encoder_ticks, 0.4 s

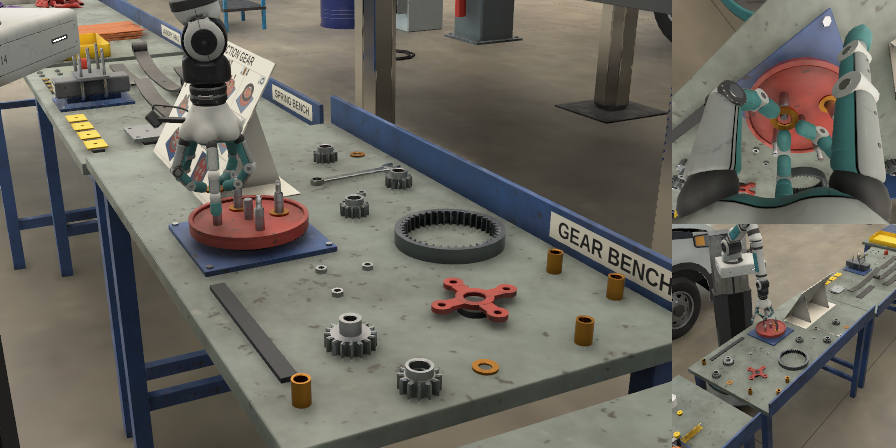R joints -17 39 129 1 13 -19, 422 110 103, 0 0 -100, 81 58 0, 27, tips 0 -22 133, 95 -31 143, 13 18 133, -12 17 132, -89 -29 145. Torso joints 864. Base. Camera 862 -1222 584, -16 92 -37, 99 17 -2
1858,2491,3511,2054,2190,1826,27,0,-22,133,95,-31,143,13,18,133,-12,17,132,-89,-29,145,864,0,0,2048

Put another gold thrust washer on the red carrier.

1858,2558,3485,2056,2149,1824,13,0,-15,128,100,-33,139,10,13,130,-10,14,130,-90,-29,145,864,0,0,2048
